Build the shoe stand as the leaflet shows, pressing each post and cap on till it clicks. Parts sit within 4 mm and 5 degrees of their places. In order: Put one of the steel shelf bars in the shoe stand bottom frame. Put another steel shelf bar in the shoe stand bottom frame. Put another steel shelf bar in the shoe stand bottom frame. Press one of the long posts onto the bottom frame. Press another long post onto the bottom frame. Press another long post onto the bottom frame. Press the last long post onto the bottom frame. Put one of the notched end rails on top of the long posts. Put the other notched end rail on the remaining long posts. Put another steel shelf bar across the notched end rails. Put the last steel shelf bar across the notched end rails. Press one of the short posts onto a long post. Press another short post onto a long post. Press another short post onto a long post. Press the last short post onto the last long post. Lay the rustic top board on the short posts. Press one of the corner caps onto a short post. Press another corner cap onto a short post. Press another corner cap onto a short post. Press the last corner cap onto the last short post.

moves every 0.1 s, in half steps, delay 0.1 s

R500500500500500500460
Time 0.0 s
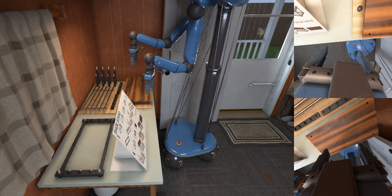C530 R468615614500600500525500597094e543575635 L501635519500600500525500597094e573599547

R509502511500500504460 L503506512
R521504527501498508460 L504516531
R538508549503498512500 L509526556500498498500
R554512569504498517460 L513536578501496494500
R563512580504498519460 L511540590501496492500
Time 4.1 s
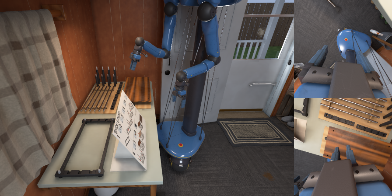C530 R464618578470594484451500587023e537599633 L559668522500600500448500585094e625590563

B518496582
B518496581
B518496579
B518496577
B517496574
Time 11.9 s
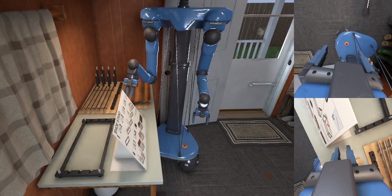C530 R462642504485591460402492519023e506638581 L603707513500600500402500518094e616629590

R392492518495496506500
R396496524495496506500
R400502535497496505500
R403506543497496505500
R407512549496496505500
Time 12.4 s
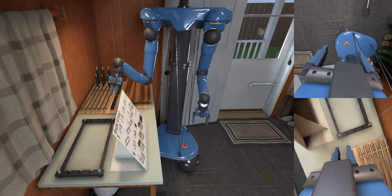C530 R434641511483588456402489515023e497637574 L603707513500600500402500518094e616629590

R410516555496496505500
R417518561496496505500
R421522565497496503500
R424524568498496504500
R428524570498496504500
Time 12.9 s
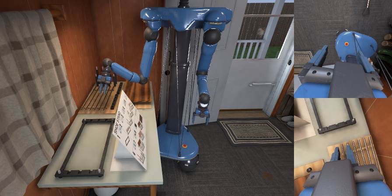C530 R410646528483586451402486511023e487636574 L603707513500600500402500518094e616629590

R433526573498496504500
R434528575498496504500
R438530577497496503500
R440532578497496501500
R443532579499496502500
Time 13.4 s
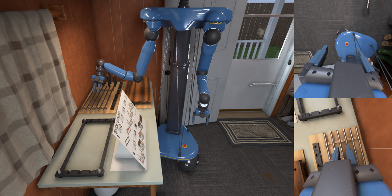C530 R391654548483584448401484507023e477633579 L603707513500600500402500518094e616629590

R445532580499496502500
R446534583499496502500
R449534582499496502500
R450534580499498502500
R456532576499498502500
